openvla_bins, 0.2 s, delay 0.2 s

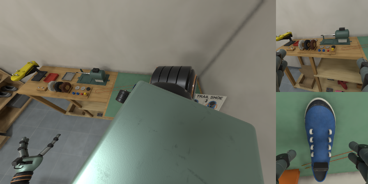R -71 72 789, 9 18 98, -97 -20 12, 99, tips 0 -58 146, 12 58 147, -12 58 147. L -538 260 515, -20 -71 68, 97 -2 26, 126, tips 0 75 145, 12 -74 147, -12 -74 147. Base. Head -62 57. Camera 1649, 0 -54 -84

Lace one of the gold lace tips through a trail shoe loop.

152 116 135 120 126 106 153 128 131 128 128 123 128 128 123 128 128 128 128 128 128 128 255 128 128 128 128 128 128 128 128 128 128 128 128 128 128
